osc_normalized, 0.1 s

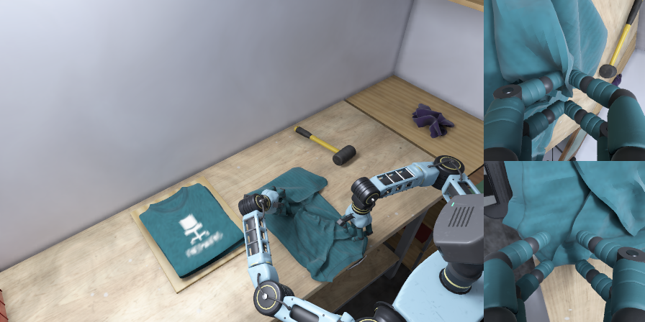R 392 -89 941, -1 -1 -100, 100 -7 -1, 25, tips 19 -21 131, 19 20 131, -19 20 131, -19 -20 131. L 650 40 962, 25 -74 -62, 40 -51 76, 0, tips 19 9 129, 19 -6 128, -19 -5 127, -19 5 127. Base. Camera -28 610 2049, 61 -37 -71, -56 -83 -5

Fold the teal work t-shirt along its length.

[0.000, -0.022, -0.040, 0.000, 0.000, 0.000, 0.54, 0.000, 0.000, 0.000, 0.000, 0.000, 0.000, 0.000, 0.000, 0.000, 0.000, 0.000, 0.000, 0.000, 0.000, 0.000, 0.000, 0.000, 0.000, 1.00, 0.000, 0.000, 0.000, 0.000, 0.000, 0.000, 0.000, 0.000, 0.000, 0.000, 0.000, 0.000, 0.000, 0.000, 0.000]
